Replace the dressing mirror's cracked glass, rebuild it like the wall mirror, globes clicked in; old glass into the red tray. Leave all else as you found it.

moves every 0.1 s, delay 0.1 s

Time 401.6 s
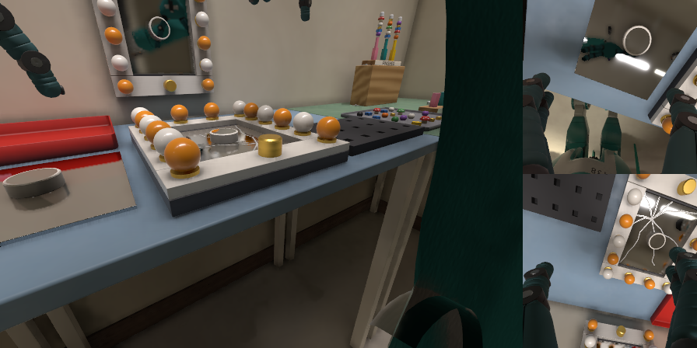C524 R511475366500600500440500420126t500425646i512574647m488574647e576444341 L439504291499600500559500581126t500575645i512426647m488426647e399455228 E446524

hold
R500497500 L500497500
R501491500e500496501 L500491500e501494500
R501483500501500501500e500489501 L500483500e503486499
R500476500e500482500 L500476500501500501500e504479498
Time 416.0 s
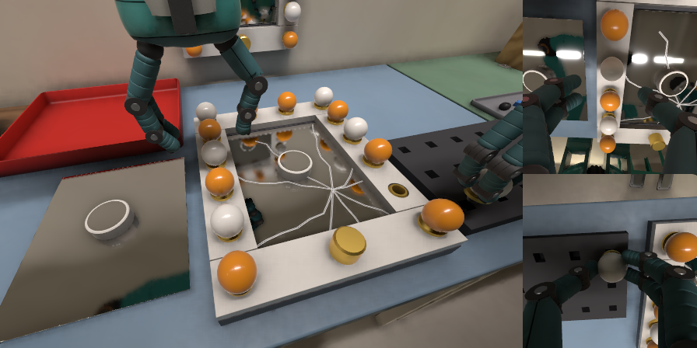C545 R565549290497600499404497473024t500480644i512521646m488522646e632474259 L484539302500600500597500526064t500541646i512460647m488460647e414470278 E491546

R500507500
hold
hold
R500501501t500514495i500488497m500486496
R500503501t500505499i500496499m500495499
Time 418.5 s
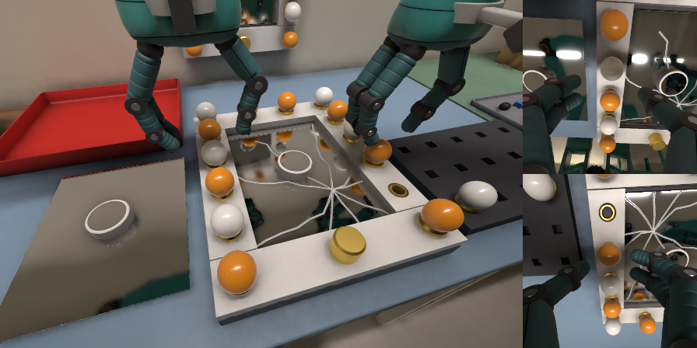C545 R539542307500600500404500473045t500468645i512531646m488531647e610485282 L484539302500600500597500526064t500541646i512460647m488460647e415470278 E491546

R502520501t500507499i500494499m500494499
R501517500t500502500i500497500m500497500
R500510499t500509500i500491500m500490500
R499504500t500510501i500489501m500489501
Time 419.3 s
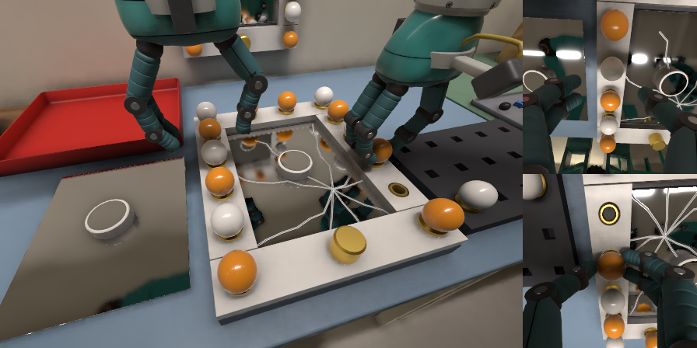C545 R539549307500600500404500473026t500479645i512521646m488522646e610488281 L484538302500600500597500526064t500541646i512460647m488460647e414470278 E491546

Ri500480492
R500496500t500528486i500477491m500475490
R500478500t500527487
R500461500
R500469500i500478492
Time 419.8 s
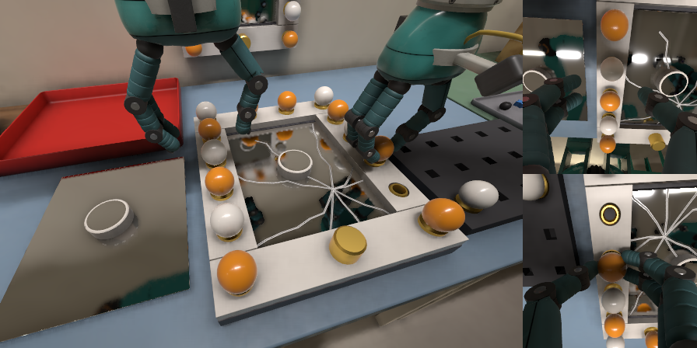C545 R539543307500600501404500473024t500480644i512520645m488521646e611484282 L484538302499600500597500526064t500541646i512460647m488460647e414470278 E491546

hold
R500499500
hold
R502500500
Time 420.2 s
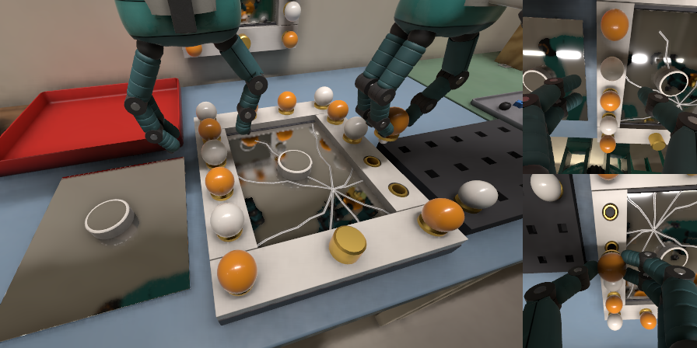C545 R539538307500600500404500473024t500480644i512520646m488521646e611483283 L484538302500600500597500526064t500541646i512460647m488460647e414470278 E491546

R510499499
R522497497
R538498495499500501500
R548502494499500502500
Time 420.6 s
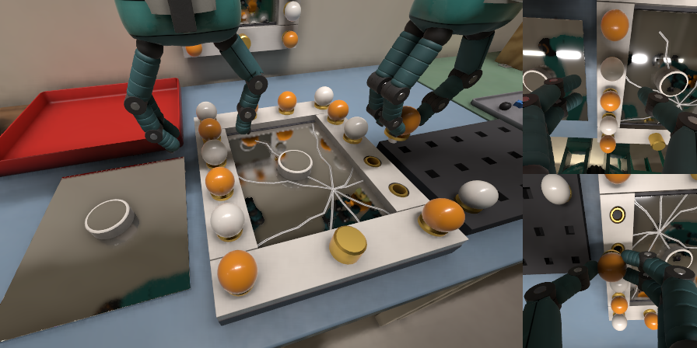C545 R544537306500600500404500473024t500480644i512520646m488521646e615481280 L484538302500600500597500526064t500541646i512460647m488460647e415470278 E491546

R540508495
R526511497
R512508499499500500500
hold
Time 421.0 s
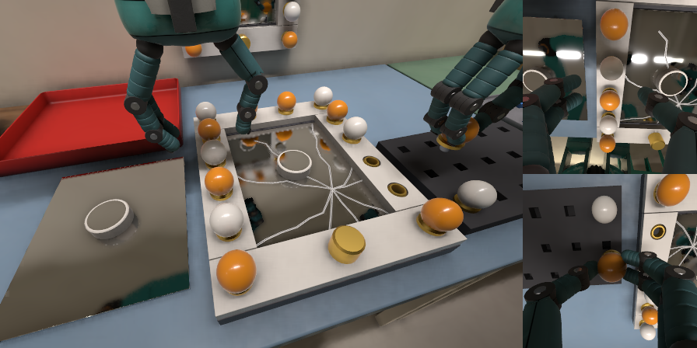C545 R561540304498600499404498473024t500480644i512520646m488521646e627475267 L484538302500600500597500526064t500541646i512460647m488460647e414470278 E491546

hold
hold
R499510500
R499519500500501500500
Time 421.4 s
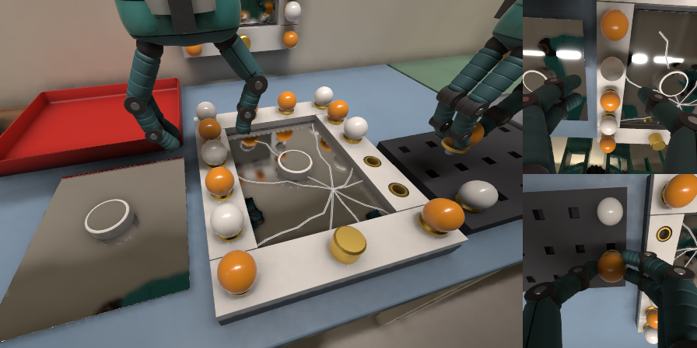C545 R561541304498600499404498473024t500480644i512520646m488521646e627476267 L484538302500600500597500526064t500541646i512460647m488460647e414470278 E491546

R499521500
R500518500
R500515500
R500512499
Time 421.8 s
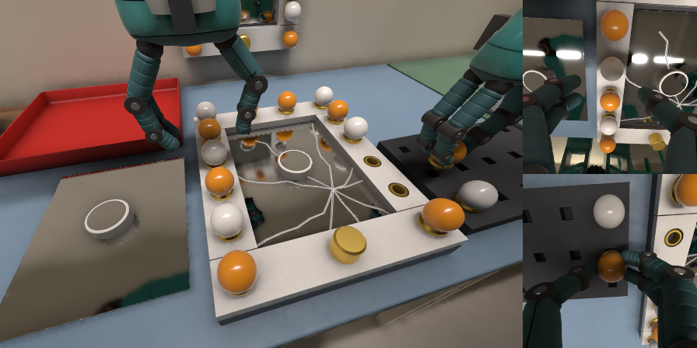C545 R561549304498600499403498474024t500480644i512520646m488521646e626480267 L484538302500600500597500526064t500541646i512460647m488460647e414470278 E491546

R500507500
R500503500
hold
hold
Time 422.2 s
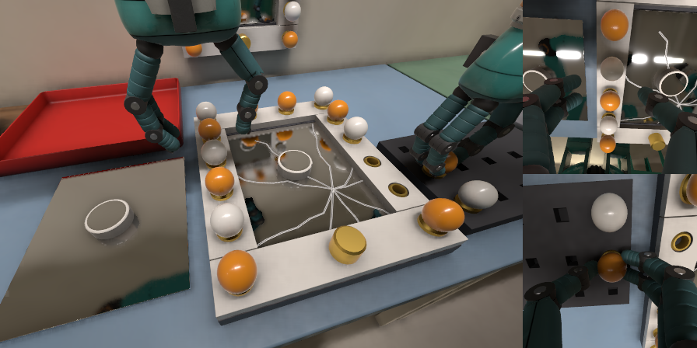C545 R561552304498600499403498474024t500480644i512520646m488521646e626482267 L484538302500600500597500526064t500541646i512460647m488460647e414470278 E491546

R500501500t500521491i500483494m500481494
R500502500t500507497i500494498m500493498
R500502500t500499500i500501500m500501500
Rt500498500i500502500m500502500
Rt500497500i500503500m500503500
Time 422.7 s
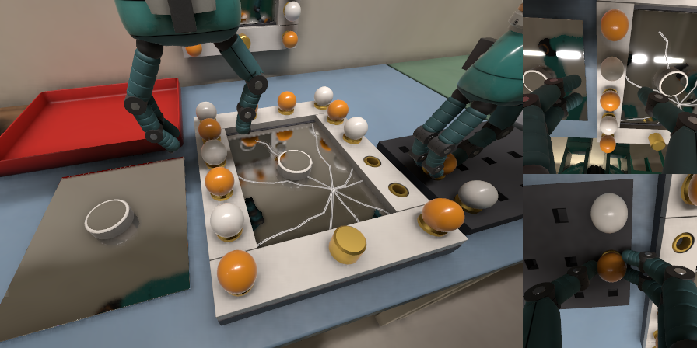C545 R561552304498600499403498474026t500479644i512521646m488522646e626482267 L484538302500600500597500526064t500541646i512460647m488460647e414470278 E491546

R500499500t500497500i500504500m500504500
R500490500t500491501i500508500m500508500
R499480501m500506500
R493472505t500494501e497486508
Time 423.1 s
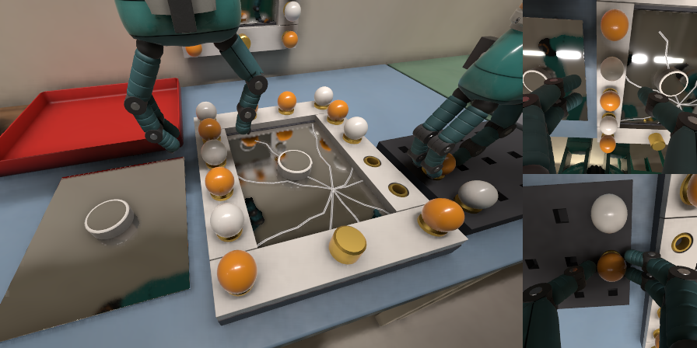C545 R561551304498600499403498474035t500474644i512525646m488526646e626481267 L484538302500600500597500526064t500541646i512460647m488460647e414470278 E491546

R484469509
R472475517500499499500m500501500
R463486523501500499500t500499500
R459496525501500499500
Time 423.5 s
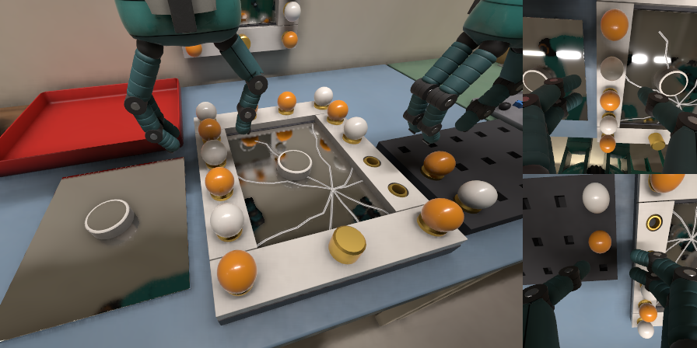C545 R554539308498600499404498474045t500469645i512530646m488530646e621478274 L484538302499600500597500526064t500541646i512460647m488460647e414470278 E491546

R460501525
R468505519
R478507513
R490505506
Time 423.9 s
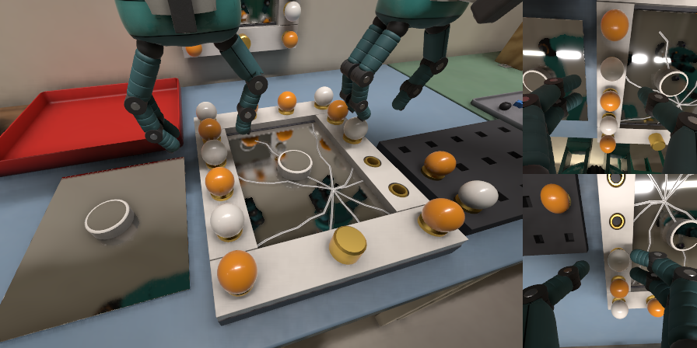C545 R538539318499600500404499474046t500468645i512531646m488531646e606484286 L484538302499600500597501526064t500541646i512460647m488460647e415470278 E491546

R497502502501500500500
hold
R500500500
R500501500
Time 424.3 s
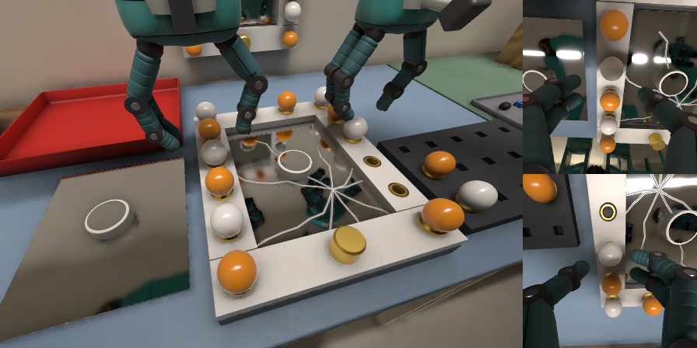C545 R535540320499600500404500474046t500468645i512531646m488531646e603485287 L484538302499600500597500526064t500541646i512460647m488460647e414470278 E491546

R501509500500500499500
R502517500t500503500i500497500m500497500
R502519500499499500500t500508498i500495499m500494499
R501516500t500503500i500498500m500497500
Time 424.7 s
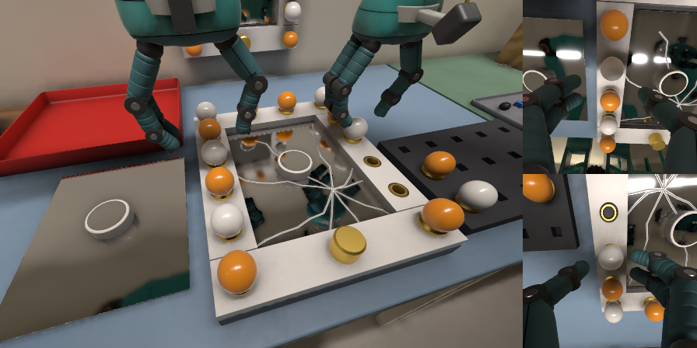C545 R536544320500600500404500474045t500468645i512530646m488531646e603487287 L484538302500600500597500526064t500541646i512460647m488460647e414470278 E491546

R500510500500500500500t500509500i500491500m500490500
R500504500t500510501i500490501m500489501
R500501500i500489501
Rt500506498i500496499m500495498
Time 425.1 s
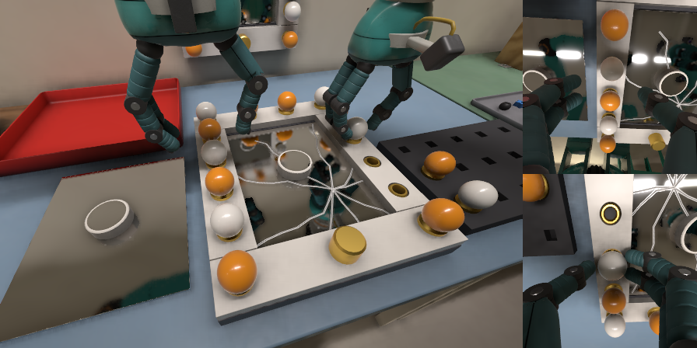C545 R536548320500600500404500473029t500477645i512523646m488523647e603489286 L484538302500600500597500526064t500541646i512460647m488460647e414470278 E491546

Rt500516492i500488495m500487494
Rt500527485i500480490m500479490
Rm500478491
R500496500t500528486i500477491m500475490
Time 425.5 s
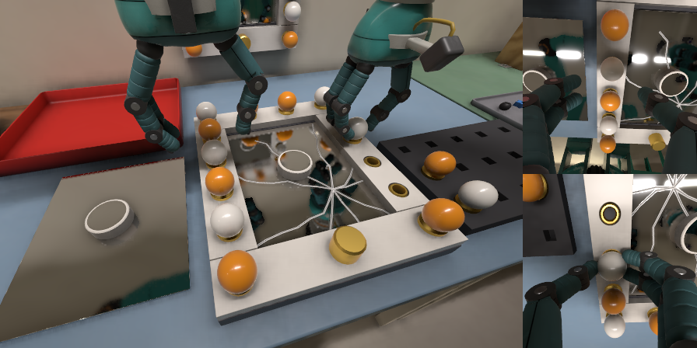C545 R536549320500600500404500473024t500480644i512521646m488521646e603489286 L484538302500600500597500526064t500541646i512460647m488460647e414470278 E491546

R500478500
R500461500
R500469499
R500490499
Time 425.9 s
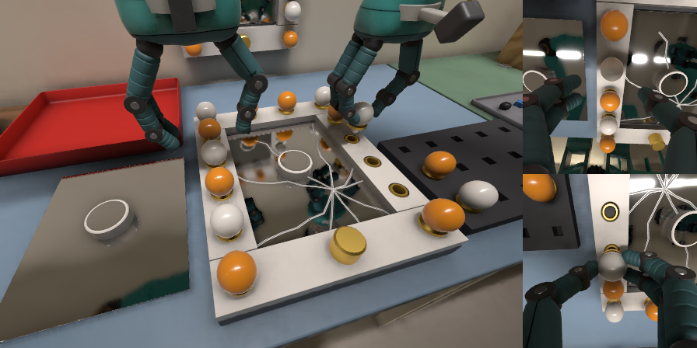C545 R536539320500600500404500473024t500481644i512521646m488521646e604484287 L484538302500600500597500526064t500541646i512460647m488460647e414470278 E491546

hold
hold
R511498501
R524497502
